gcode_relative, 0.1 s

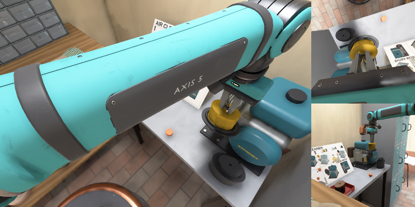R 635 -216 1000, 0 0 -100, 20 98 0, 15. Camera 336 -225 1363, 44 40 -80, 59 -81 -8

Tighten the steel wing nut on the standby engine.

G91 G1 X0.0 Y-0.1 Z-0.5 A0.0 B0.0 C-11.3 S6.5
